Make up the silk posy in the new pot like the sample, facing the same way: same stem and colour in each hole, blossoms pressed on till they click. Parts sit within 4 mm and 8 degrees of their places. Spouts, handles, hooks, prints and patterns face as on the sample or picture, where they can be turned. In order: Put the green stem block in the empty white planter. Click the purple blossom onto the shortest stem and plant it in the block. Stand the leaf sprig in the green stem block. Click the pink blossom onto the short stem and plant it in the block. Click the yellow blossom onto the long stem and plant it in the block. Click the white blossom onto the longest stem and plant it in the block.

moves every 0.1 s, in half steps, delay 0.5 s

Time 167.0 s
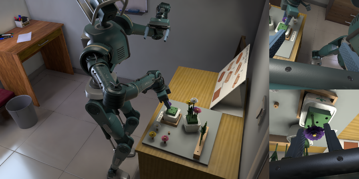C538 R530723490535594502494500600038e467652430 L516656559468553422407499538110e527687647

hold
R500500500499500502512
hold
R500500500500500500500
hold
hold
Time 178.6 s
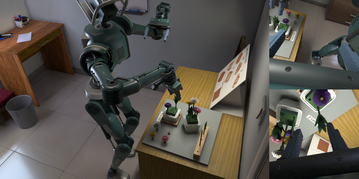C538 R538705486527595517448499586050e466646431 L516656560468553422407499538110e527687647

R475538443500534507500
R475542443500534507500
R475548443498534506500
R474556445498536506500
R476566449501534506500
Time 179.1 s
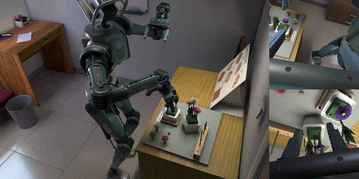C538 R531711471525597506481499598050e455649427 L516656560468553422407499538110e527687647

R481574455502530504500
R489564472500518503500e503508502
R495546486e508504499
R498524496500502500500e506502499
Re503500500
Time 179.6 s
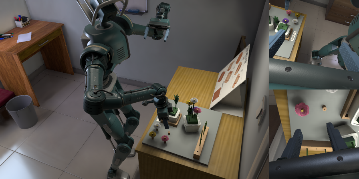C538 R524725455520598498514499599050e447653426 L516656560468553422407499538110e527687647

hold
hold
R503508502
R502516504
R500524503
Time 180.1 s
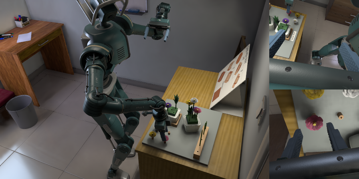C538 R521738450517598496526499596050e447656426 L516656560468553422407499538110e527687647

R502526501498500499497
R500524500
R500518500500500500497
R500512500
R500506500500500500497
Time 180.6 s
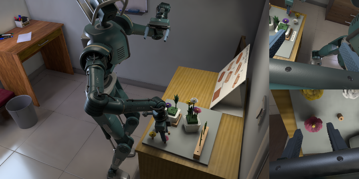C538 R522740450517598496526499597050e449656426 L516656559468553422407499538110e527687647

hold
R500500500500500500497
hold
R500500500500500500497
hold
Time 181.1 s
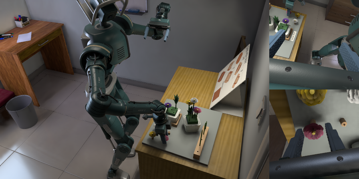C538 R522745450518598495526500596041e451657426 L516656559468553422407499538110e527687647

R500500500500500500497
hold
R500500500500500500497
R500498500
R500482500501500498497
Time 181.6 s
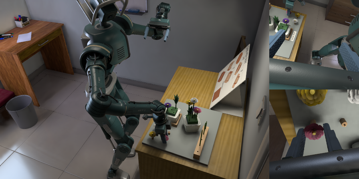C538 R522745450518598495526500596037e451657426 L516656559468553422407499538110e527687647

R503462500
R513440500500504500497
R527424501499510502500
R546418502499516502497e529476505
R560424503500520500500e548470509
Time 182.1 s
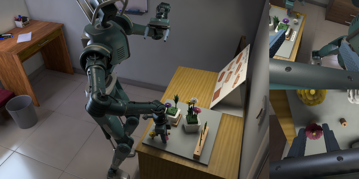C538 R522745450518598495526500596033e451657426 L516656559468553422407499538110e527687647

R572432507500524500497
R580440511500526500500
R586448513500528500500
R589456515500528500497
R590468521500530500500e589480545
